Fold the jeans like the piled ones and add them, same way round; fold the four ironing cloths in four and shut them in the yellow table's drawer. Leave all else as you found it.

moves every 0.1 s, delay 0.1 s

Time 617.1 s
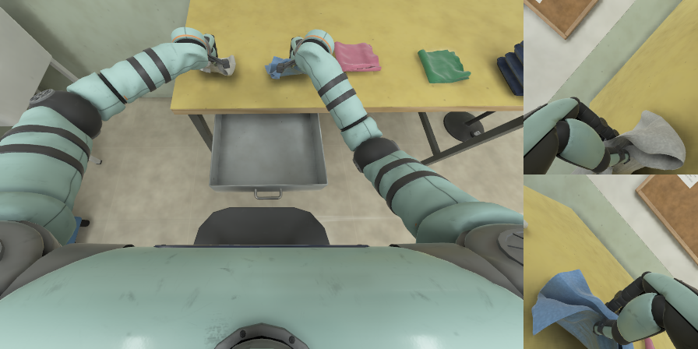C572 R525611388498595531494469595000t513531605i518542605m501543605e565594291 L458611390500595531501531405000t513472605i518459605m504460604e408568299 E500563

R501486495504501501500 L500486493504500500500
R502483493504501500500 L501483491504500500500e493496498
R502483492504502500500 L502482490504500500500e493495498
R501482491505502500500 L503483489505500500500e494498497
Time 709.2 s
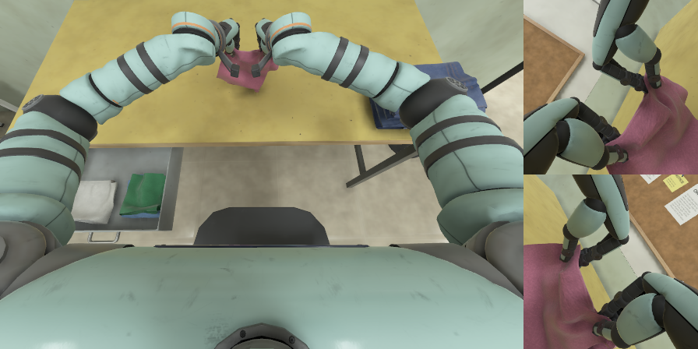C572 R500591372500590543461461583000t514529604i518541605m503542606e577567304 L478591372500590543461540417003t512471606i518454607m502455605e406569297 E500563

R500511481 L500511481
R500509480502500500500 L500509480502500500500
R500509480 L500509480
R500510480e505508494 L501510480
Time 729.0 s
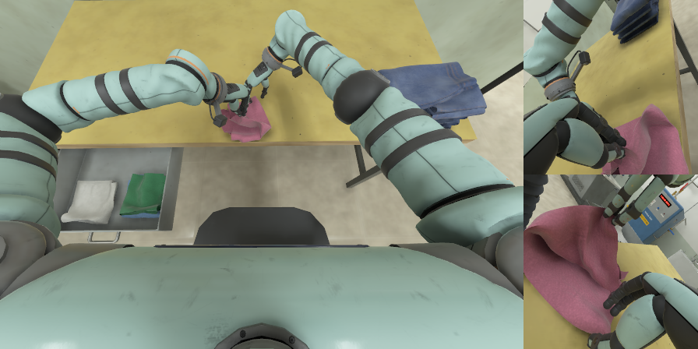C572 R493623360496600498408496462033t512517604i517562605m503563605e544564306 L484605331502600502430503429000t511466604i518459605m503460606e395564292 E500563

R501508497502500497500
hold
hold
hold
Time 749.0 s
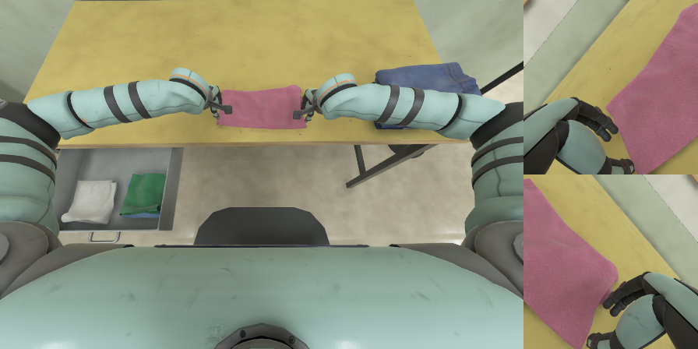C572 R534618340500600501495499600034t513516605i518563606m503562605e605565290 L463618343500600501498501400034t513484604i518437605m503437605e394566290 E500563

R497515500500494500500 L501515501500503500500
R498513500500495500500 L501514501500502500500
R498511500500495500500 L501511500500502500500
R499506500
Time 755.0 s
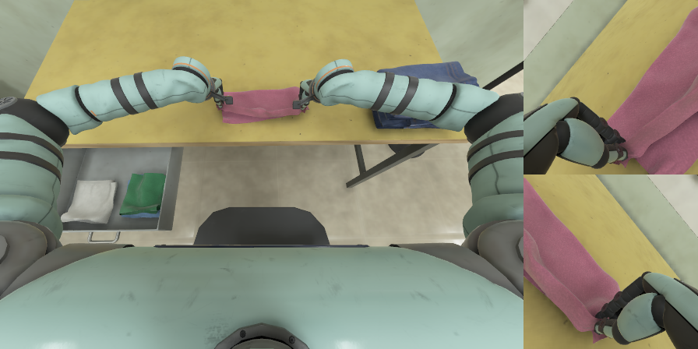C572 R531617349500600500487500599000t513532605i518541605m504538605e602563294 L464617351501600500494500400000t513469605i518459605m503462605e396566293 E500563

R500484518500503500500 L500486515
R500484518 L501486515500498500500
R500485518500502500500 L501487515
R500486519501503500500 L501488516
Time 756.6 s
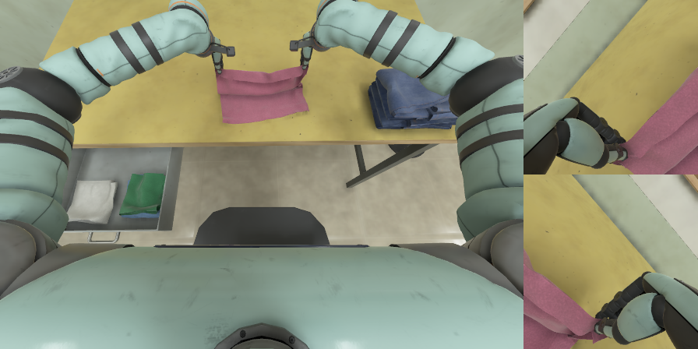C572 R531602374500600500496500600000t513532605i518541605m504538605e590555302 L465605372500600500500500400000t513469605i518459605m503462605e406559301 E500563

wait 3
R500498505500498500500 L499496499500497500500
R499498510500496500500 L499494500500495500500
R498498513500496500500e490498504 L499494502500494500500
R498498514501496500500e488498505 L498495503500494500500
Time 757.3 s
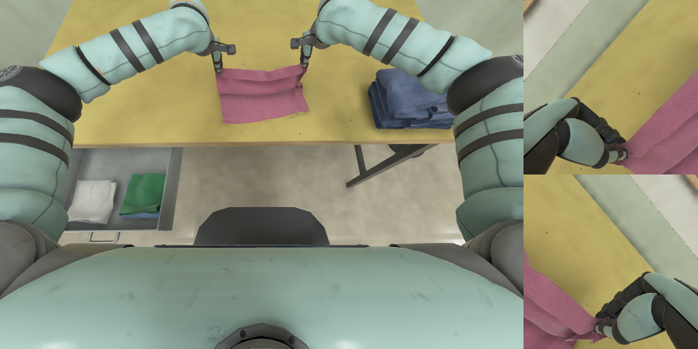C572 R531602376500600499493501600000t513532605i518541605m504538605e589555303 L464604373501600500504500400000t513469605i518459605m503462605e407558301 E500563

R498498514501496500500 L497495504500495501500
R497498515500497500500 L498495505500496501500
R497498516500498500500 L498496507501497500500
R497498516501498500500 L498497509501497500500
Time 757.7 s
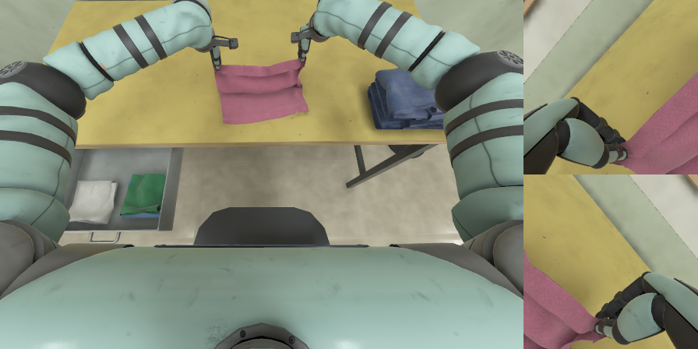C572 R530602384500600499488501599000t513532605i518541605m504538605e584555305 L463603375500600500512500401000t513469605i518459605m503462605e409558302 E500563

R498499517 L497499511500498500500
R498500516 L497500512
R498501510501500500500 L498501509501500500500
R499502502502500500500 L499502503503500500500
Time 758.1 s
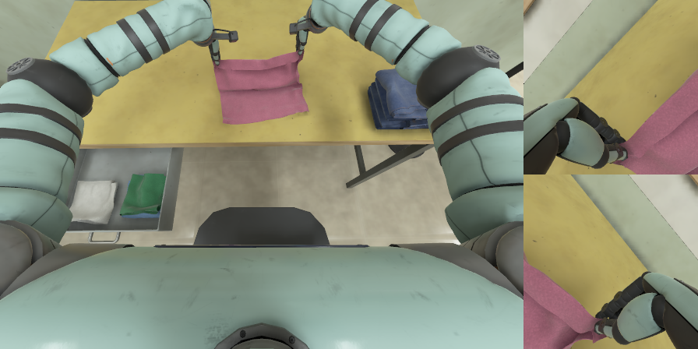C572 R529603391500600500486500599000t513532605i518541605m504538605e576555308 L462603380500600500514500401000t513469605i518459605m503462605e412558304 E500563

R502502490504500501500 L501502491504500501500
R503501481506500501500 L503501480505500501500
R504500477506500501500 L504500476506500500500e487503494
R504500476505500501500 L504500477506500500500
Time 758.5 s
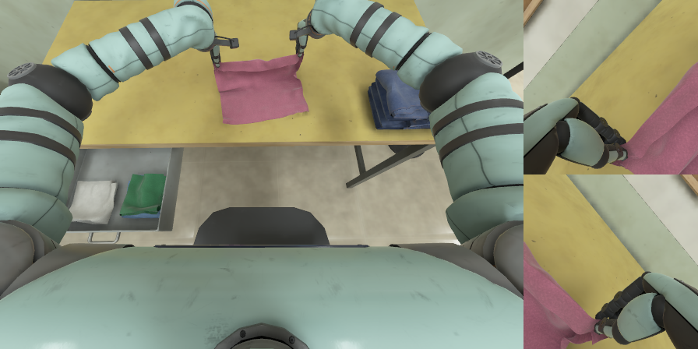C572 R529604389499600505486495599000t513532605i518541605m504538605e581557306 L463604378499600505514505401000t513469605i518459605m503462605e410559302 E500563

R503502477505500501500 L504502477505500501500
R503503477505500501500 L503503478505500501500
R504506478506500501500 L503505479506500501500
R503508480506500501500e514508490 L503507480506500501500
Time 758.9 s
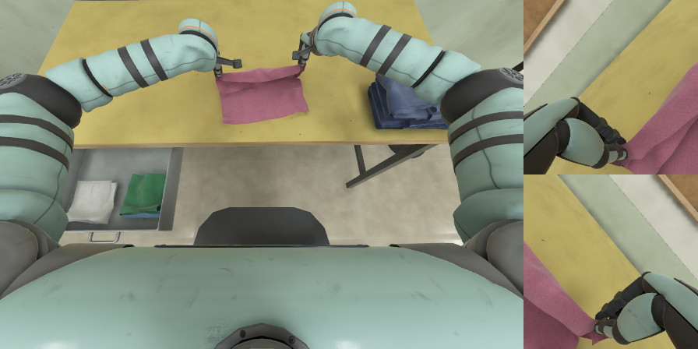C572 R531605379498599514486486598000t513532605i518541605m504538605e591560301 L464605368498599514514514402000t513469605i518459605m503462605e404561299 E500563

R502510481505500501500 L503511481505500501500
R502511483504500500500 L503513483504500501500
R502513485503500500500 L503513485503500501500
R503513486 L502513486502500500500
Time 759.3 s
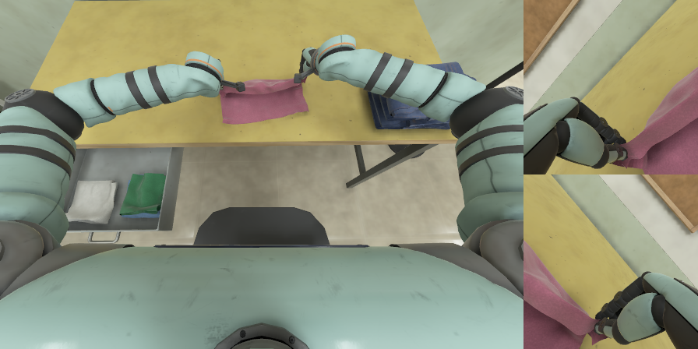C572 R532610372497597522486478597000t513532605i518541605m504538605e597564296 L466610361497597522514523404000t513469605i518459605m503462605e402566296 E500563

R502513487 L502513487500500500500
R501513488 L501513488499500500500e500505498
R501513489498500500500 L501513489498500500500
R502513490497500500500 L501513490497500500500
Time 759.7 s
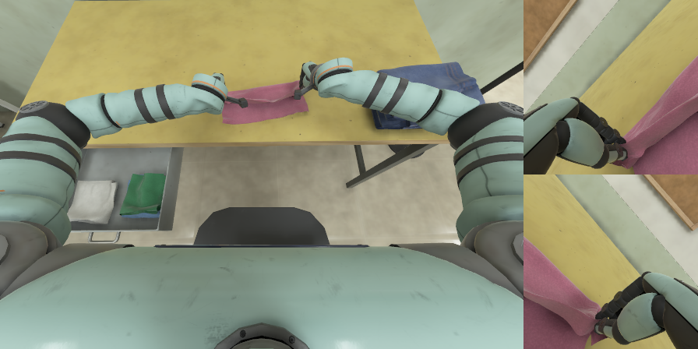C572 R533616366496597523486476596000t513532605i518541605m504538605e600569293 L466617355497597523514524404000t513469605i518459605m503462605e402570294 E500563

R501513491496499499500 L501512491497500499500
R501511492496499499500 L501511492496500499500
R501510493495500499500 L501511493494500499500
R501509494494500499500 L501510494494500499500
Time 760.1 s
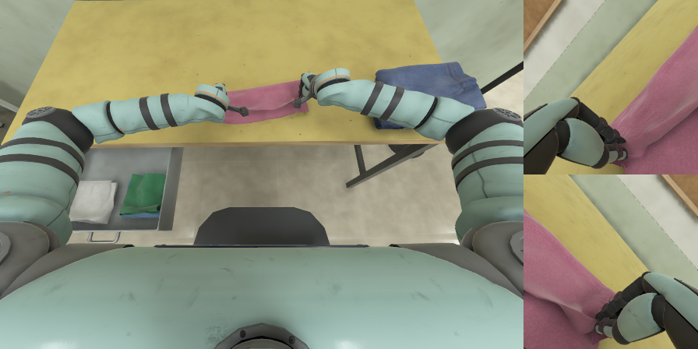C572 R533623362497598518485482597000t513532605i518541605m504538605e600571291 L467623352497598518514519403000t513469605i518459605m503462605e402573293 E500563

R500505497495500500500 L500505497496500499500
R500501499 L500500499
hold
hold
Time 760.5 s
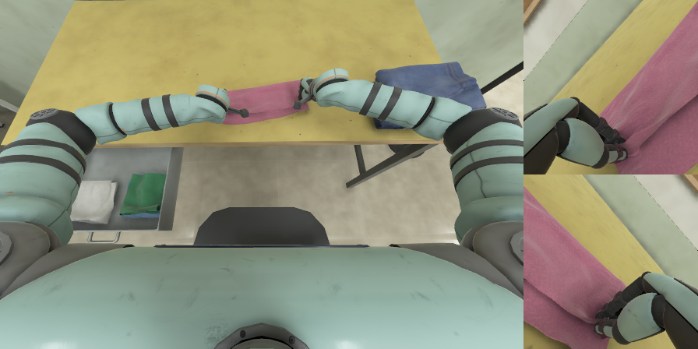C572 R534626361498599511485488598000t513532605i518541605m504538605e600571292 L467626350499599512514512402000t513469605i518459605m503462605e402574293 E500563

R500495500497500499500 L500496500497500500500
R500493501494500499500 L500493501494500500500
R499492501493500499500 L499492501492500499500
R499491501492500498500e493486510 L499491500491500499500
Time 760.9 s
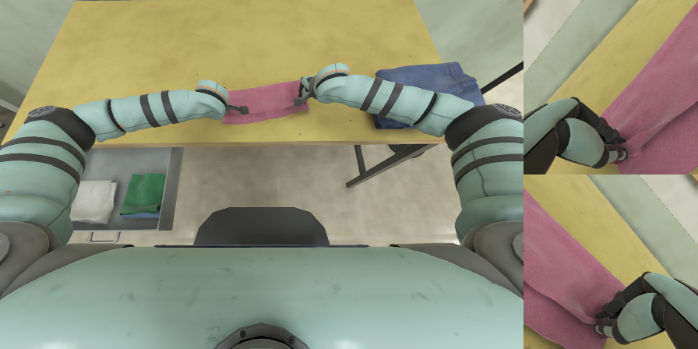C572 R534625361498600507485493599000t513532605i518541605m504538605e599569293 L467625350499600508514508401000t513469605i518459605m503462605e403572294 E500563

R499490500490500498500 L500490500491500499500
R500490500490500499500 L500490500491500498500
R500491500490500499500 L500491500490500498500
R499491499489500498500 L500491499489500498500
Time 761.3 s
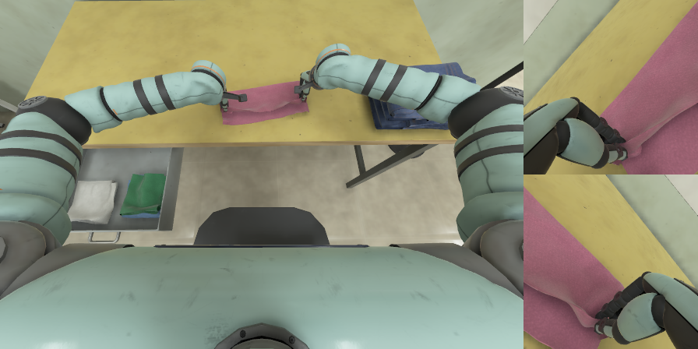C572 R534622361501600493485507599000t513532605i518541605m504538605e596563297 L467622351501600494514493401000t513469605i518459605m503462605e403569296 E500563

R500491498489500498500 L500491498489500499500
R501491497489500499500 L500492497489500499500
R500493496489500499500 L501493496488500498500
R500495496488500498500 L501495496488500498500
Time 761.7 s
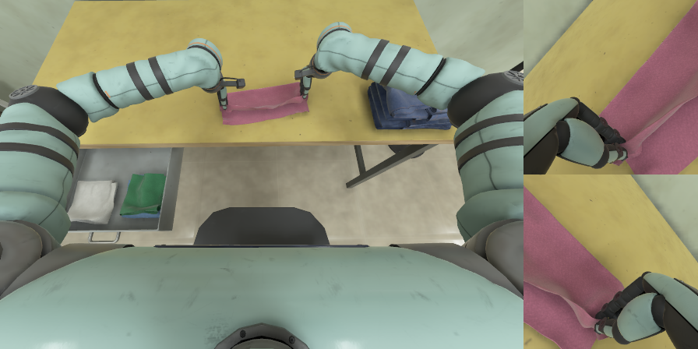C572 R534618360503597476486524596000t513532605i518541605m504538605e593559300 L467618350503597477514476404000t513469605i518459605m503462605e405565298 E500563

R501499495488500498500 L500499496488500498500
R501503495489500498500 L500503496489500499500
R500507498 L500507498
R500509501 L500509500
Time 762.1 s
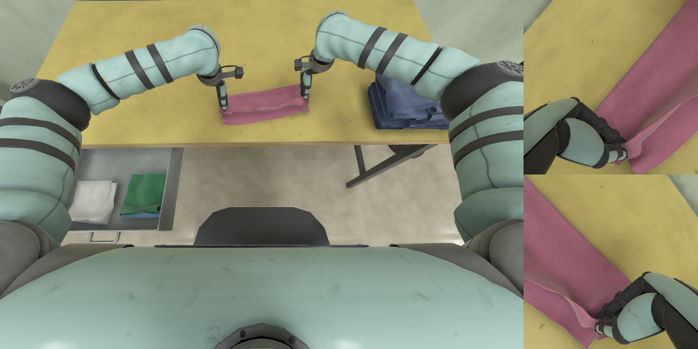C572 R534618358505591459486541590000t513533604i518541605m504538605e588558303 L468618348506591459513459410000t513468605i518459605m503462605e407563300 E500563

R499509502502500500500 L499509502503500500500
R499508504506500501500 L499508504506500500500
R499507504509500501500 L499506504508500501500
R500506503510501501500 L499506503509500501500
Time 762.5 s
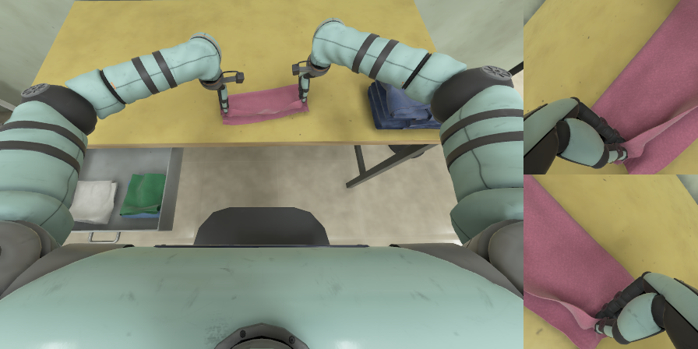C572 R534623360505592462486539591000t513533604i518541605m504538605e587560303 L468623349506592462513462409000t513468605i518459605m503462605e408566299 E500563

R500504502510500502500 L499505502510500501500
R499502501510500502500 L500503501511500502500
R500502500510500501500 L500502500510500502500
R501501500509500501500 L499501500509500501500
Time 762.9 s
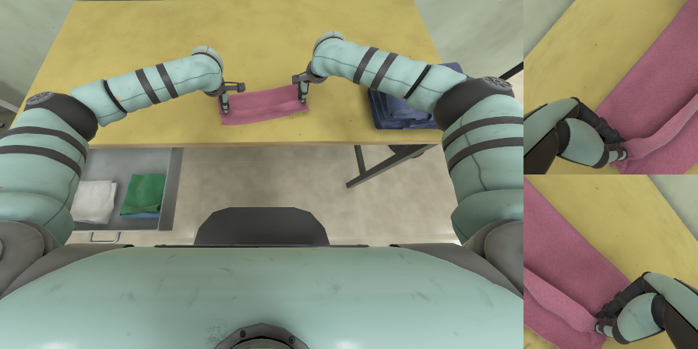C572 R533626362503597476486524596000t513533605i518541605m504538605e590563300 L467626351504597476514476404000t513469605i518459605m503462605e406569297 E500563

R500500499508500501500 L499500500508500501500
R499499499507500501500 L500499499507500501500
R500499499504500501500 L500499499505500501500
L500499499502500500500
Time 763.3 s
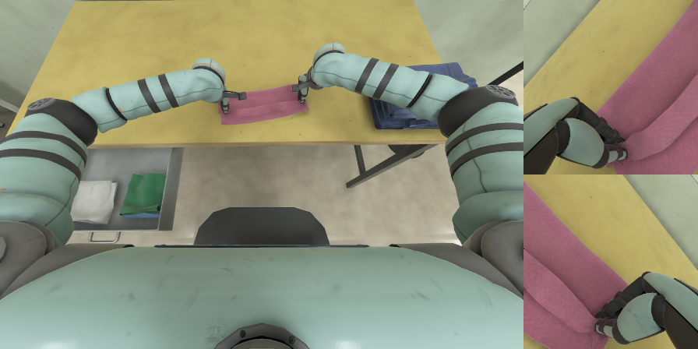C572 R533626363501599488486512598000t513532605i518541605m504538605e593565298 L467627352502599488514488402000t513469605i518459605m503462605e405571296 E500563

hold
hold
R499494502501500500500 L500493502
R499488504 L500488504501500500500
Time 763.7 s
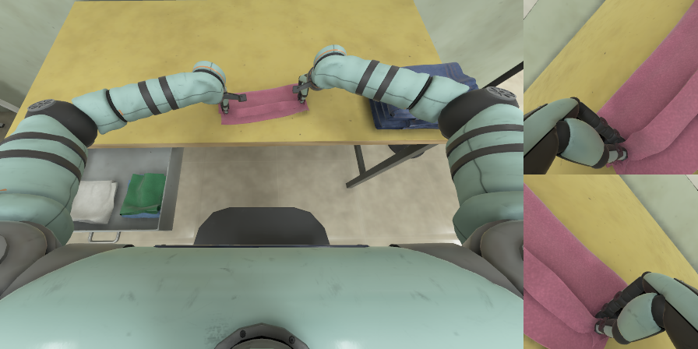C572 R533626363501599489486511598000t513532605i518541605m504538605e594565298 L467626352502599490514490402000t513469605i518459605m503462605e405571296 E500563

R499485505501500500500 L499486505e500491505
R499485505502500500500 L498485506501500500500
R498485506 L498485507501500500500
R498485508501500500500 L499485507502500501500
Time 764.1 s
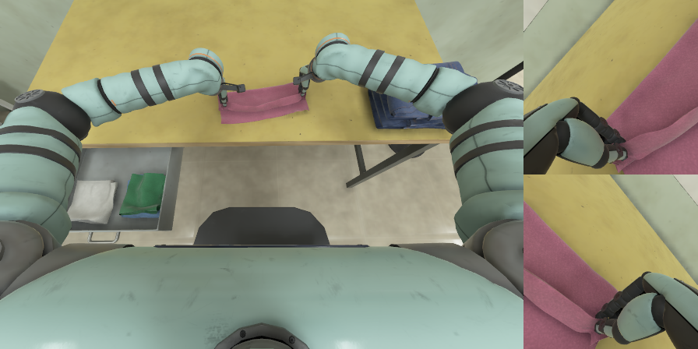C572 R533620365501600491486509599000t513532605i518541605m504538605e594563299 L466620355502600491514491401000t513469605i518459605m503462605e404567297 E500563

R499486508501500500500 L499485508
R499486509 L498486509501500500500
R498486510502500500500 L498487510501500500500
R498486510 L498486510
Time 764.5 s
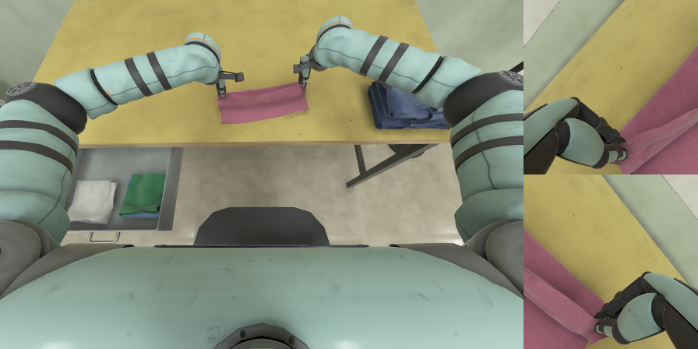C572 R532614370501600493486507599000t513532605i518541605m504538605e592560301 L466615359501600493514493401000t513469605i518459605m503462605e405564298 E500563

R498486511 L498486511502500500500
R498486512501500500500 L498486512
R497486512 L498487512
R497487513502500500500 L498487513501500500500
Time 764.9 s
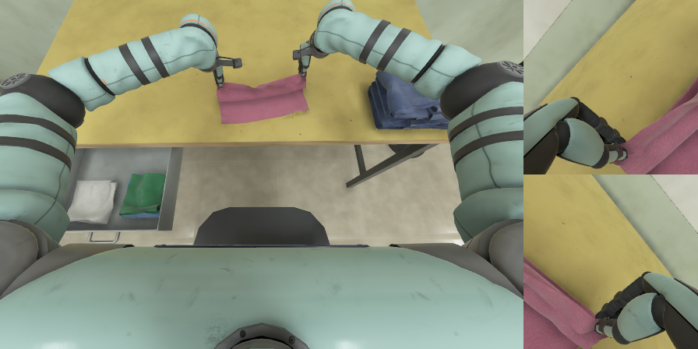C572 R531609375501600494486506599000t513532605i518541605m504538605e589558303 L465609365501600495514495401000t513469605i518459605m503462605e406561300 E500563

R498489514 L497489514
R498491515 L497490515502500500500
R497494516502500501500 L498493516
R497496517 L497497517502500501500
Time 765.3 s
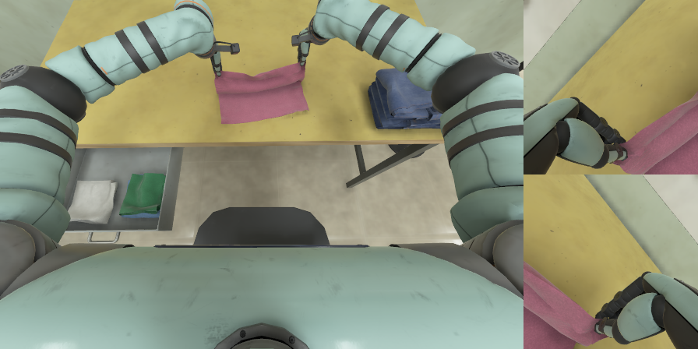C572 R530605383500600495486505599000t513532605i518541605m504538605e584556305 L464605372501600496514496401000t513469605i518459605m503462605e408559301 E500563

R497498517502500500500 L497499517
R497500517503500500500 L497500517502500500500
R497501517 L497501517503500500500
R497502514502500500500 L497502515
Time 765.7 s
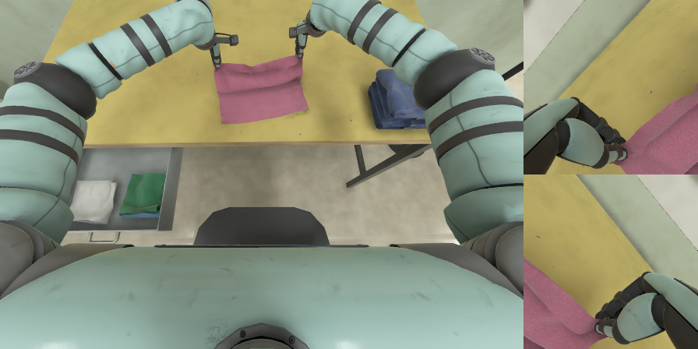C572 R529605391500600498485502599000t513532605i518541605m504538605e577556307 L462606380500600498514498401000t513469605i518459605m503462605e412559303 E500563

R499501501501500500500 L500501501
R502500486499500500500e509499498 L502500487499500500500
R504499479497500499500e513497497 L503499480497500500500
R504499479496500499500 L504499478496500499500
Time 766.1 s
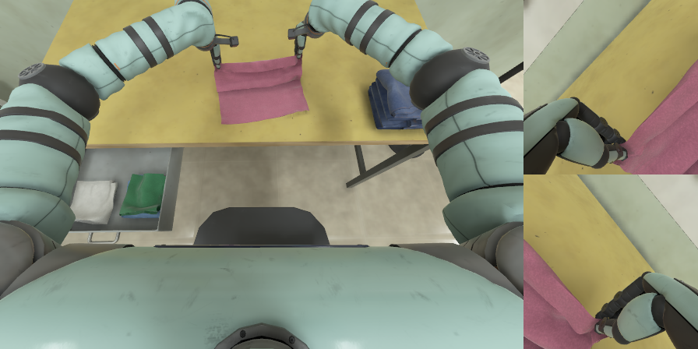C572 R529607390500600498485502599000t513532605i518541605m504538605e575556307 L462607379500600498514498401000t513469605i518459605m503462605e413560303 E500563

R504500479496500500500 L503500479496500499500
R503500480496500500500 L502500481496500499500
R502501481494500499500 L503501481494500499500
R503502481493500499500 L503502481493500499500
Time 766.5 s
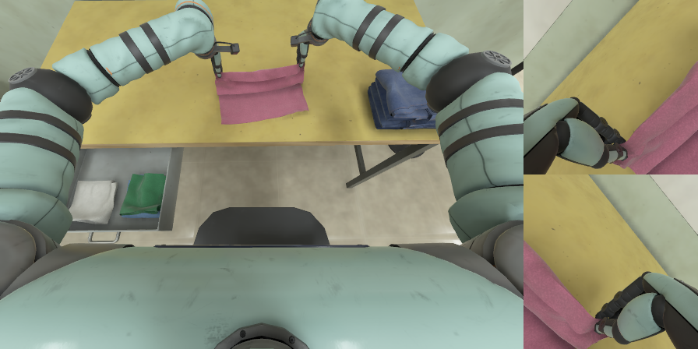C572 R530607382501600491485509599000t513532605i518541605m504538605e582556306 L464608371502600492514492401000t513469605i518459605m503462605e410560302 E500563

R503505482492500499500 L503505483492500499500
R503508484490500499500 L503508484490500499500
R502510485489500499500 L502510485489500499500
R502511486489500498500 L502511486489500499500
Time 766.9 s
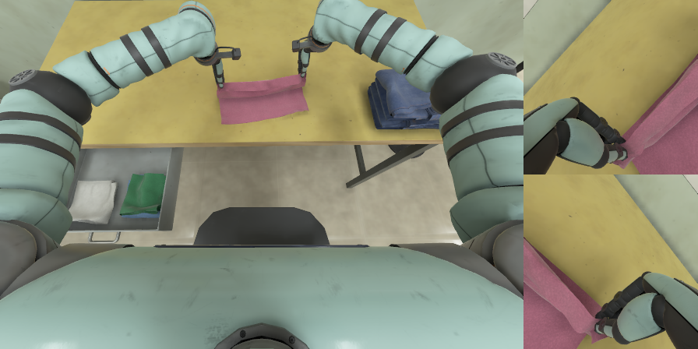C572 R532611374503598478486522596000t513532605i518541605m504538605e584556305 L465611363503598478514478403000t513468605i518459605m503462605e409561302 E500563

R502510487489500498500 L502511487489500498500
R501510487489500498500 L502510487489500498500
R502510487489500498500 L502510487490500498500
R502511489491500499500 L501511489491500499500
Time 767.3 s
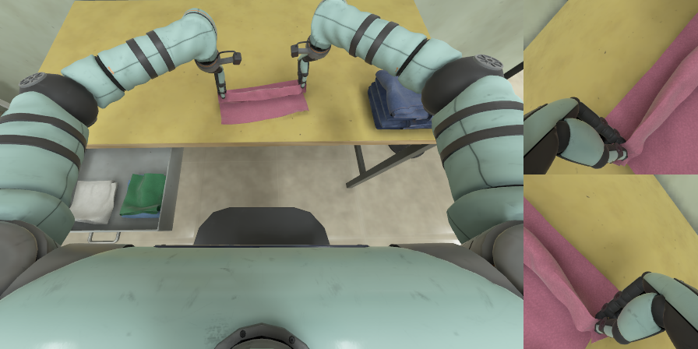C572 R532616368505592462487538591000t513533604i518541605m504538605e581558306 L466616357506592462513462409000t513468605i518459605m503462605e411562302 E500563

R501512495 L500512495
R500513501501500500500 L500513501501500500500
R499511503506500501500 L500511503506500501500
R499508503509500501500 L499508503510500501500
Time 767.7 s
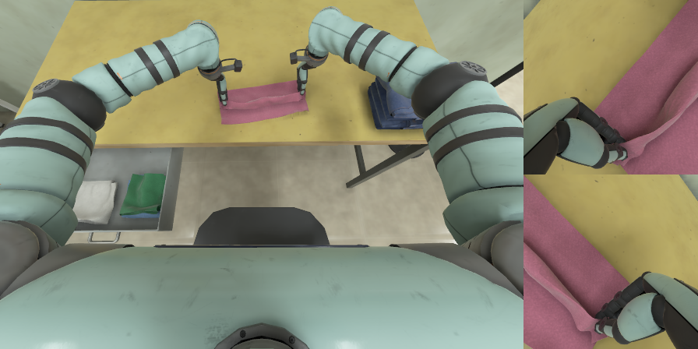C572 R533622367505591458487542590000t513533604i518541605m504539605e579560306 L466623356506591459513458410000t513468605i518459605m503462605e412565301 E500563

R500506502511500501500 L499505502511500501500
R500504500511500502500 L500504501510500502500
R500502500510500502500 L500503500510500502500
R500501500509500501500 L500501500510500501500
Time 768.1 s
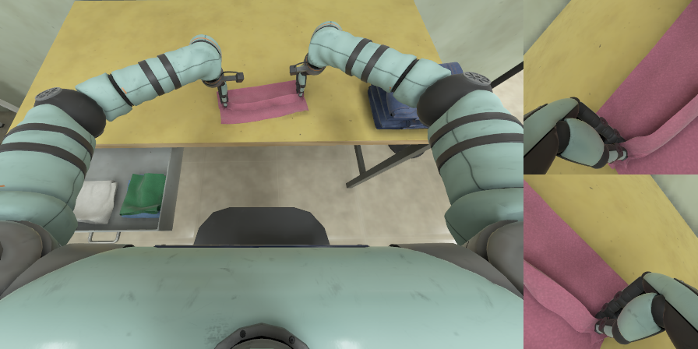C572 R532626369503596473486527595000t513533604i518541605m504538605e583563304 L466626358504596473514473405000t513468605i518459605m503462605e410568300 E500563

R500500499509500501500 L500500499509500501500
R500499498508500501500 L500499498508500501500e496500498
R500498498505500501500 L500498499505500501500
hold
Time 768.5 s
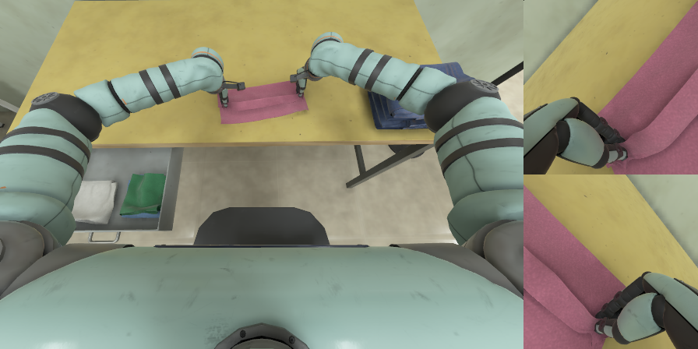C572 R532626369502599485486515598000t513533605i518541605m504538605e587565301 L466626358502599486515486402000t513468605i518459605m503462605e408569298 E500563

L500499499
hold
hold
hold
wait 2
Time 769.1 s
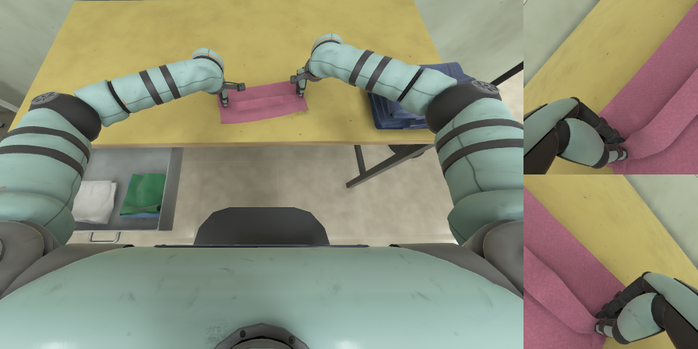C572 R532626369502599486485514598000t513532605i518541605m504538605e588565301 L466626358502599486515486402000t513468605i518459605m503462605e408569298 E500563

R500499498499500500500t504529484i497481489m501492494 L500498497499500500500t504468483i497519489m501508494
R500498496498500500500t502512494i499496497m500505499 L501498495498500499500t502486493i499504497m501495499
R501498494498500499500t500492499i500513500m500514500 L501498495498500499500t500506499i500487500m500486500
R501498494498500499500t500486500i500518500m500517500 L500498495498500500500t500513500i500483501m499484501
R501497495497500500500t501483501i499519500m501515500 L500497495497500500500t500516500i499481499m499484500
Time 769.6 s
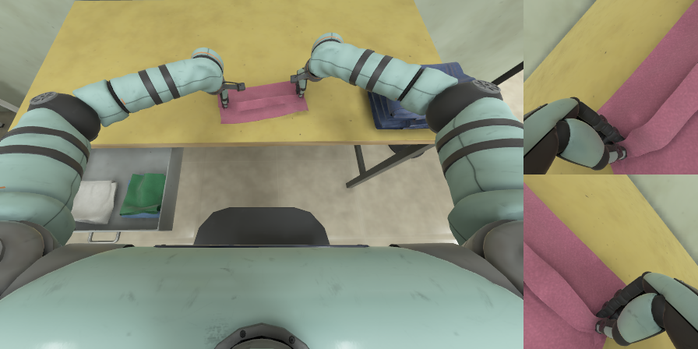C572 R533626368502599483486517598000t512533603i518544605m503544605e588565301 L466626357503599484514484402000t512467604i518456605m504457604e407569298 E500563

R501497495497500500500t500489501i499511500m500511500 L501497495497500499500t500512500i499489500m500488500
R500497495497500500500t500496500i499504500 L501497495497500499500t500505500m500494500
R500497495497500499500i500499500m500502500 L500498495497500500500t500501500i500500501
R501497495t500501500 L500498495498500500500t500499500i500501500
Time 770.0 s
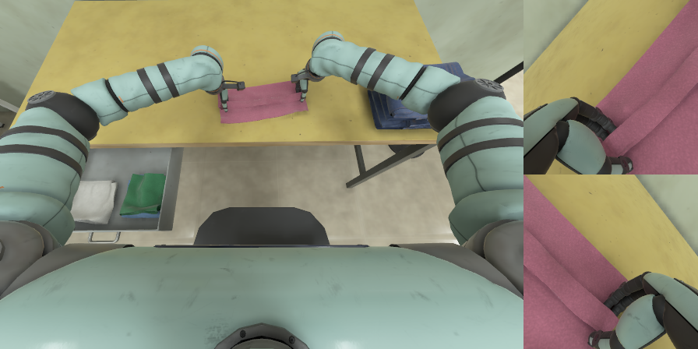C572 R533626366502598479486521597029t513518604i517561605m503559605e588564301 L467626355504598479514479403029t512482604i517439605m503440605e407568298 E500563

R501497494498500500500 L500497494498500500500t500499500
R501498491 L501498492
R502498489e505497499 L501498489
R502498489 L501498488
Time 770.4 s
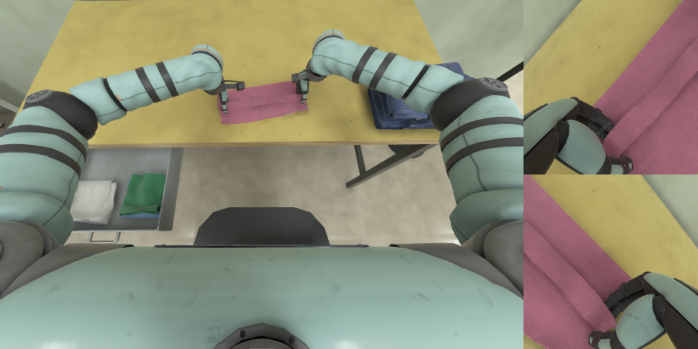C572 R533625363503597476486524596028t513519604i518559605m504559605e590564301 L467625353503597477514476404029t513481604i517440605m503440605e407568298 E500563

R502498489 L501499488
R502499488 L501499488
R503499488 L501498489
R503499489 L501498489
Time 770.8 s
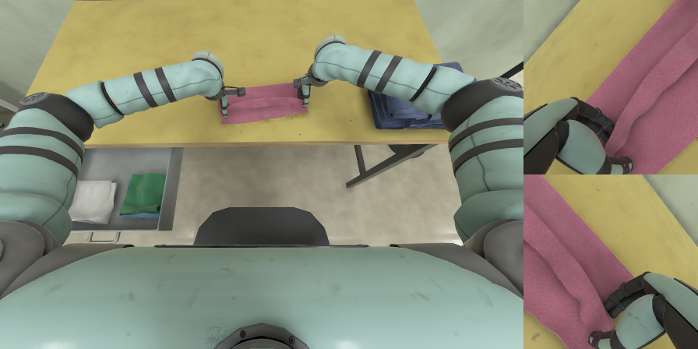C572 R534625359503597476486524596028t513519604i518559605m504559605e593562299 L467625348504597477514476404028t513481604i517440605m503440605e405568297 E500563

R502498489 L501499488
R502498489 L501499488
R502499489 L501498489
R502499488 L501498489
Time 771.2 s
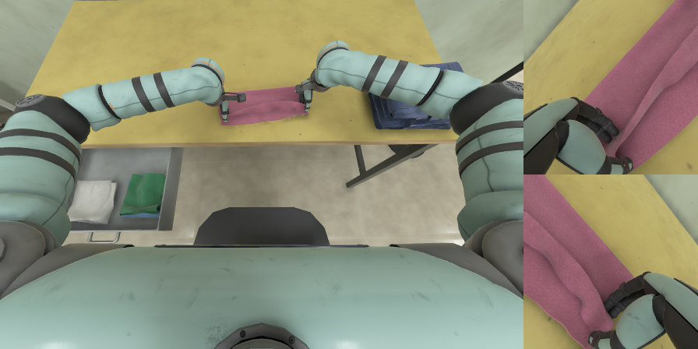C572 R535625354503597476486524596028t513519604i518559605m504559605e596562297 L468625343503597477514477404028t513481604i517440605m503440605e403568296 E500563

R503498488 L501499488
R503498489 L501499488
R502499490 L501498489
R501499493
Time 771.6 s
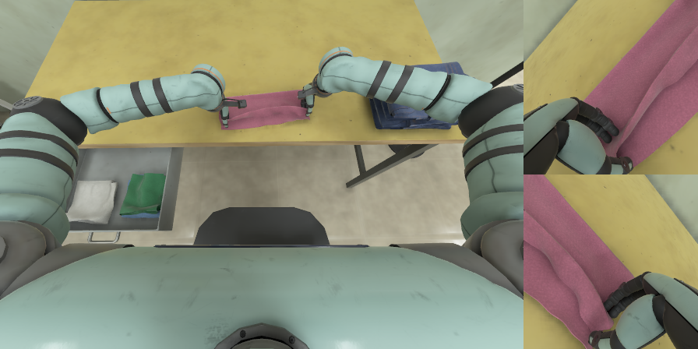C572 R537625349503597476486524596028t513519604i518559605m504559605e599562296 L468625338503597477514477404028t513481604i517440605m503440605e402569295 E500563

L500499498
L500499499
hold
hold
R500490499t500497500i500503500m500503500 L500490499t500503500i500497500m500498500
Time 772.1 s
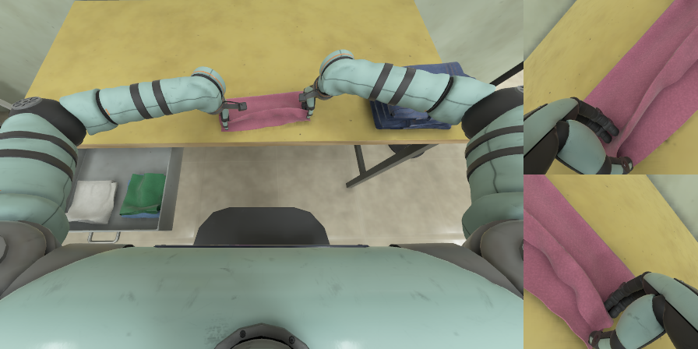C572 R537625348503597476486524596028t513519604i518559605m504559605e600562295 L468625337503597477514476404028t513481604i517440605m503440605e401569295 E500563

R500481499 L500481499
R499478503501501500500 L499478503501501500500m500498500
R499478508504501500500 L498480509503501500500
R499483515507501501500 L496485516506501501500
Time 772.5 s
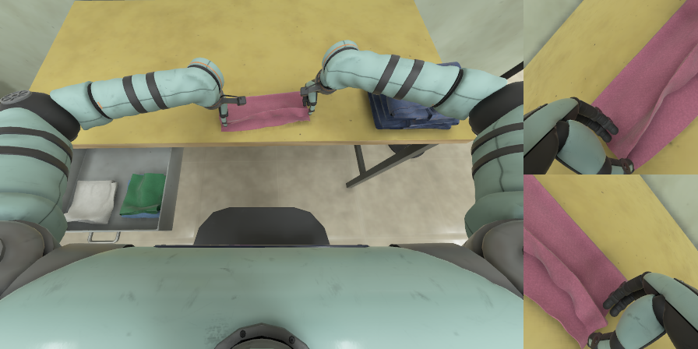C572 R537619349503597477486523596033t513517604i518562605m504562605e601558296 L468619338503597477514477404033t512484604i518438605m503438605e401565296 E500563

R499489520508501501500 L496490523509501501500
R499493523509501501500 L496494526510500501500
R499496524509500501500 L496497526509500501500
R498501523507500501500 L498500525507501501500
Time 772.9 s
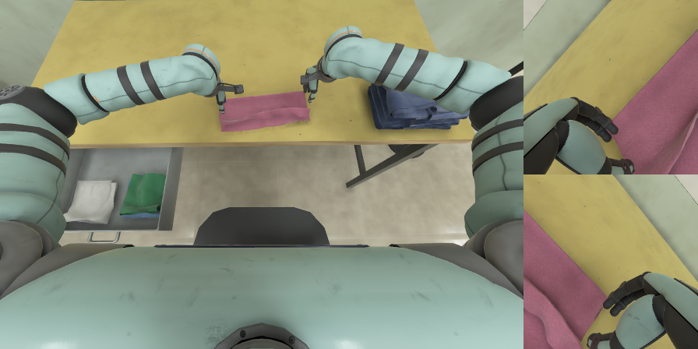C572 R536614358501599488487512598033t513516604i518562605m504562605e600558297 L466615348502599488513488402034t512484604i518437605m503438605e401564296 E500563

R496504520506500501500 L499503523506500501500
R497506518505500500500 L499505520504500500500
R497507514503500500500 L499505516503500500500
R497504507 L500503509
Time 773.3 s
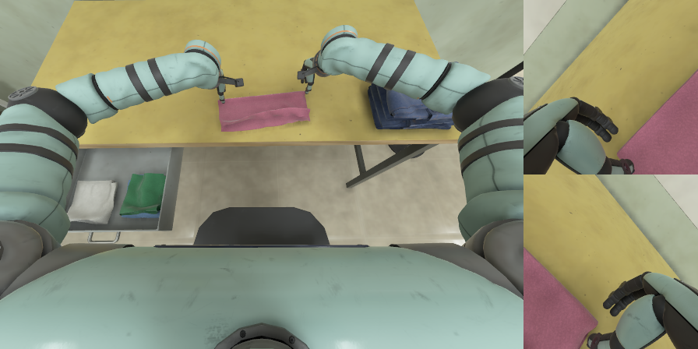C572 R535616368500600497487503599033t513516604i518562605m504562605e595561298 L466617359501600496513496401034t512484604i518437605m503438605e404566297 E500563

hold
R500498499 L500498499501500500500
hold
R500499498501500500500t500497500i500503500m500503500 L500498497t500503500i500497500m500497500
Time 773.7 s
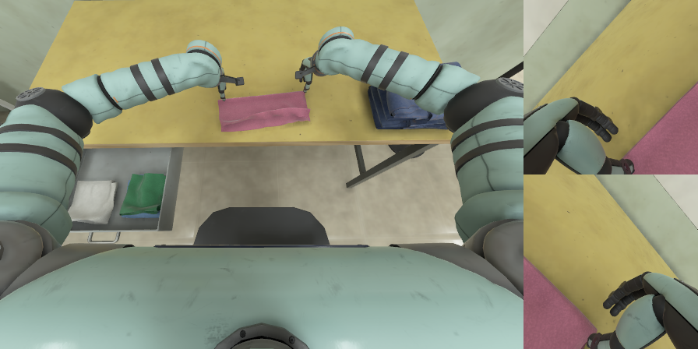C572 R534618370500600498487502599033t513516604i518562605m504562605e594562299 L466618361500600498513498401034t512484604i518437605m503438605e405566298 E500563

R499497492t500491500i500509500m500509500 L501497491501500500500t500508500i500492500m500491500
R498495486502500500500 L501495485502500500500t500509500i500492500
R498494481503500501500 L501495480502500500500i500494500
R498495479503500501500 L502496476502499500500
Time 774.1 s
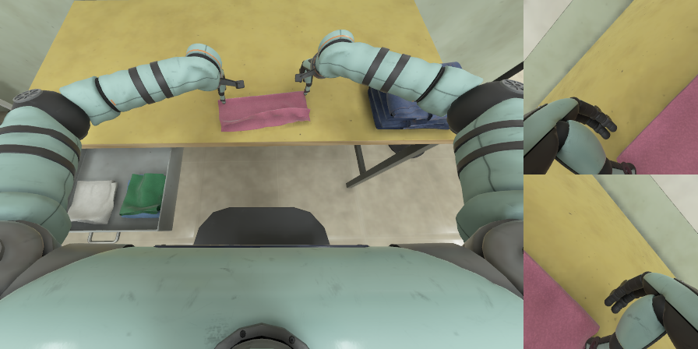C572 R534617367500600500487500599046t513510604i518569605m504569605e596562298 L466617358500600500513500401046t512490604i518431605m503431605e404567297 E500563

R498497477 L502496475502499501500
R498498477501499500500e508498495 L502498476502500501500e495500497
R500501479 L502502478
R500506480500500500500 L502506480
